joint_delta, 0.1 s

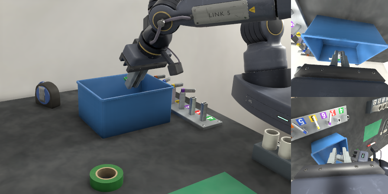R joints 0 25 11 100 1 44 8, 499 -88 1005, 18 46 -87, -3 89 46, 19. L joints 5 60 45 73 -39 50 -37, 584 -69 956, 13 -53 -84, 98 22 1, 9. Torso joints 507. Camera 884 676 1222, -39 -85 -35, -92 40 4

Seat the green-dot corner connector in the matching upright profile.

R595545562428586558359500 L594477560592535409470491
